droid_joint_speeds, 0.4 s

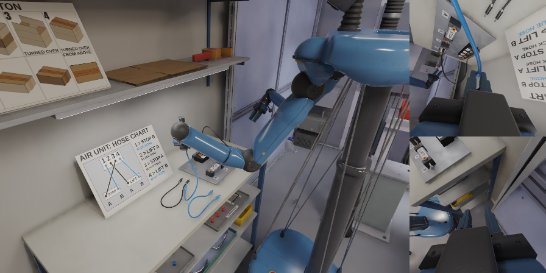R joints 35 29 69 40 -104 -93, 572 -389 118, 26 59 -77, 91 -40 0, 32. L joints 36 23 98 52 -113 111, 546 354 235, 39 -61 -69, 85 53 1, 11. Torso joints 762. Base. Camera -152 1123 810, 54 -71 -45, -79 -61 0

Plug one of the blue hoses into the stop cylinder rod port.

[0.00, 0.00, 0.00, 0.00, 0.00, 0.00, 0.66, -0.25, -0.17, 0.78, -0.65, -0.04, -0.30, 1.00, 0.000, 0.000, 0.000, 0.000]
